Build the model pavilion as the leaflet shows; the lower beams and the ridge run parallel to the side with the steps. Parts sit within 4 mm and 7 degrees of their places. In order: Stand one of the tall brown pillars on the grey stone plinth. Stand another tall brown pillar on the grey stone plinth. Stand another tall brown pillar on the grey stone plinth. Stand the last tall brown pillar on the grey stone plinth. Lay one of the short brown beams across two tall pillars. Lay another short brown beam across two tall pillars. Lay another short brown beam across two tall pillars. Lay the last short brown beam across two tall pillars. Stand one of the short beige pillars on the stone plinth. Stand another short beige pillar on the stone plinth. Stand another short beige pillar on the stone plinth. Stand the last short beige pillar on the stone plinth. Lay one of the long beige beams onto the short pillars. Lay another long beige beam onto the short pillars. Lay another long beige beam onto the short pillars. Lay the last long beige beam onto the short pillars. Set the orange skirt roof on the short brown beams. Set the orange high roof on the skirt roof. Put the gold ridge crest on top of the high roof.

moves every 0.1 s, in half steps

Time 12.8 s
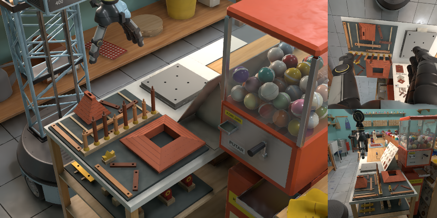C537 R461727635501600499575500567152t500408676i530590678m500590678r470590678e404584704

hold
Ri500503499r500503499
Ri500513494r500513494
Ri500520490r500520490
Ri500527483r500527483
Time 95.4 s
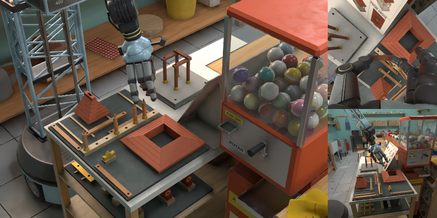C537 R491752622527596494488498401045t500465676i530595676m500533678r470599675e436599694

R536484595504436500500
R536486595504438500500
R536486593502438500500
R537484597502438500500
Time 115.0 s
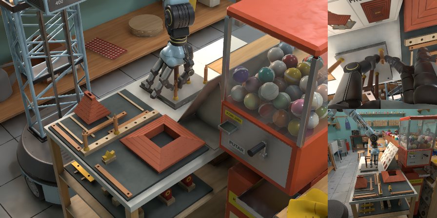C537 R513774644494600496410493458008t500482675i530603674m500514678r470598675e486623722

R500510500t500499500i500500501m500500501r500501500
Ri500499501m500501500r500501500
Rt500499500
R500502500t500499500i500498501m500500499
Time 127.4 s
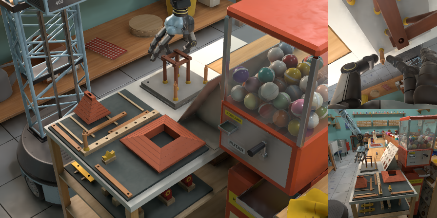C537 R517774700494600500402494483021t500477675i530609669m500521678r470609668e485612759

R500478500t500496500i500515489m500504500
R498454498i500512490r500510493
R493422493i500509493r500508494
R486402481i500505496
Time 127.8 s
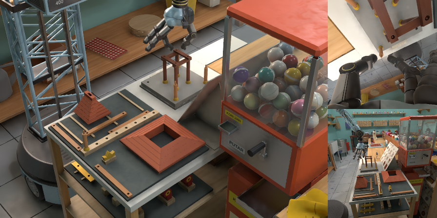C537 R517762699495600499402495483028t500473675i530623658m500524678r470623658e480606761

R469404453
R452420427
R437448404
R430474395500500502500
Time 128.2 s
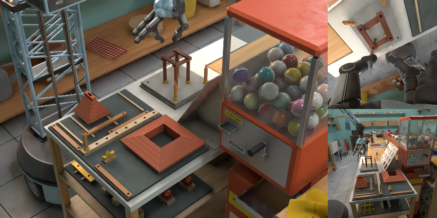C537 R506747683495600499402495483028t500473675i530625657m500524678r470625657e470597757

R428496391
R428506391
R426510391
R426510391
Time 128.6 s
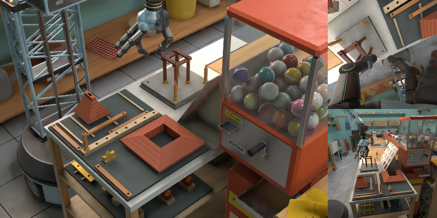C537 R491748659494600500402494483028t500473675i530625657m500524678r470625657e468598741

R426510391e500520424
R428512391
R430512391
R428512391
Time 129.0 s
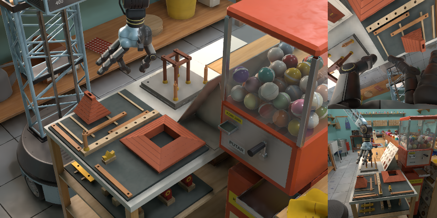C537 R475751636494600500402494483028t500473675i530625657m500524678r470625657e467603723

R428510391
R428510393
R428510393
R428510391
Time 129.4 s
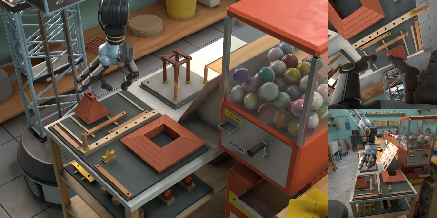C537 R460753613494600500402494483028t500473675i530625657m500524678r470625657e463610705

R428510391
R428512393
R428514395
R430514397
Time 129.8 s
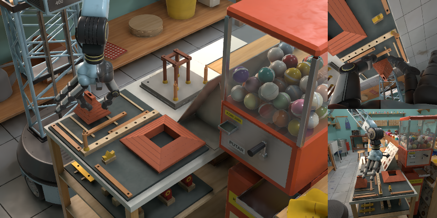C537 R445756590494600500402494483028t500473675i530625657m500524678r470625657e457619687

R442520412e473550435
R454526433
R474530461
R488526481
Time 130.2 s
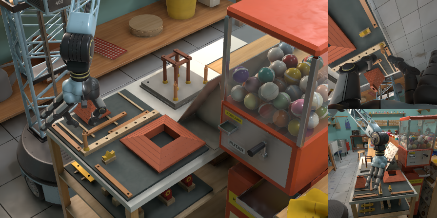C537 R436761577494600500402494483028t500473675i530625657m500525678r470625657e452629675

R497518494
hold
hold
R500500502
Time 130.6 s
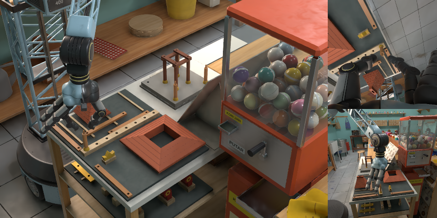C537 R436763577494600499402494483028t500473675i530625657m500525678r470625657e452631674

hold
R500500500
hold
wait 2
R498524500500498500500t500499500
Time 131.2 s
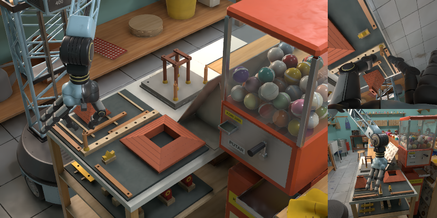C537 R436763577494600499402494483028t500473675i530625657m500525678r470625657e452631674

R498546500t500503499i500498501m500494498r500499501
R498552498t500500501i500501500m500499500r500500499
R498538498t500501500i500501500m500497499r500500499
R498520500t500507498i500497503m500490497r500498502
